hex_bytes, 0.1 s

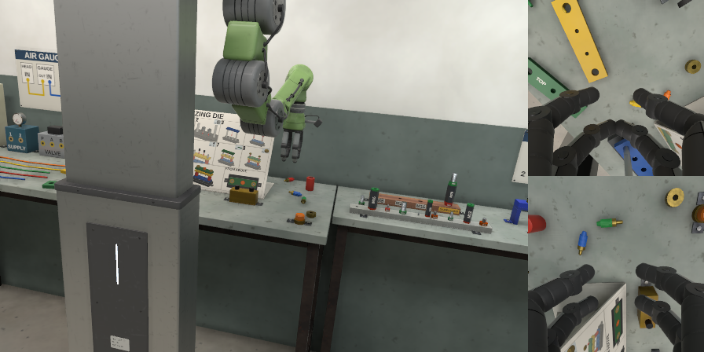R 116 338 1339, -1 100 0, -23 0 -97, 40, tips 18 -28 146, 18 27 146, -18 27 146, -18 -27 146. L -539 312 1458, 0 100 0, 74 0 67, 32, tips 18 24 146, 18 -24 146, -18 -6 146, -18 6 146. Base. Camera 499, 2 30 96, 100 -7 0

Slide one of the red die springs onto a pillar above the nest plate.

8756F986D800800800DA28007F280C80082180B80082280B8007DF80B800800800800800800BF1800800800800800800800800800800800800800800800
